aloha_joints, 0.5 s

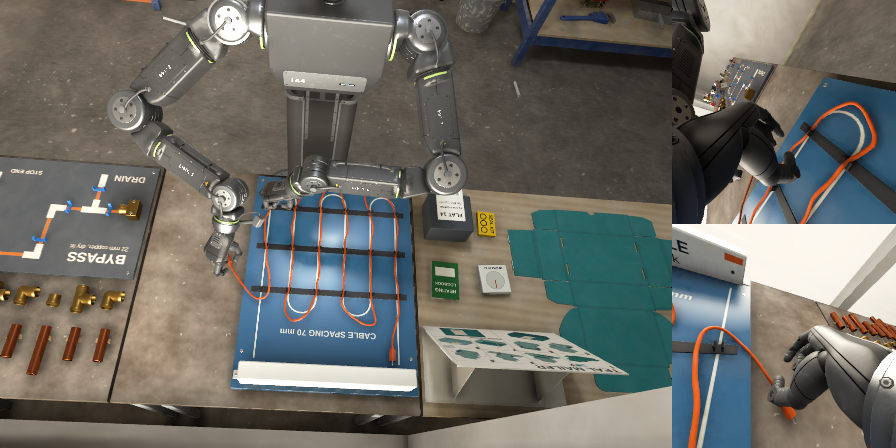R joints 39 51 -72 113 14 -71 106, 493 -202 49, 14 22 -97, 85 -53 0, 12, tips 15 22 91, 14 57 92, 5 36 62, -9 34 55, -18 33 50. L joints 61 19 -97 111 55 -47 -11, 324 -104 75, 17 -4 -99, 24 97 0, 13, tips 14 -21 90, 15 -58 91, 5 -36 62, -8 -34 55, -18 -33 50. Torso joints 781. Base. Camera 914 -16 1137, -46 6 -89, -3 100 9
[1.057, 0.338, -1.694, 1.944, 0.953, -0.828, -0.192, 0.16, 0.014, -0.021, 0.090, 0.015, -0.058, 0.091, 0.005, -0.036, 0.062, -0.008, -0.034, 0.055, -0.018, -0.033, 0.050, 0.689, 0.896, -1.256, 1.966, 0.237, -1.247, 1.855, 0.15, 0.015, 0.022, 0.091, 0.014, 0.057, 0.092, 0.005, 0.036, 0.062, -0.009, 0.034, 0.055, -0.018, 0.033, 0.050, 0.781, 0.000, 0.000, 0.000]

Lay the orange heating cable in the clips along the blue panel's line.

[0.989, 0.232, -1.740, 1.758, 0.937, -0.737, -0.289, 0.16, 0.014, -0.021, 0.090, 0.014, -0.058, 0.091, 0.005, -0.036, 0.063, -0.008, -0.033, 0.055, -0.018, -0.033, 0.050, 0.647, 0.853, -1.269, 1.878, 0.178, -1.187, 1.873, 0.15, 0.015, 0.021, 0.091, 0.015, 0.057, 0.092, 0.005, 0.036, 0.062, -0.009, 0.034, 0.056, -0.018, 0.033, 0.050, 0.781, 0.000, 0.000, 0.000]
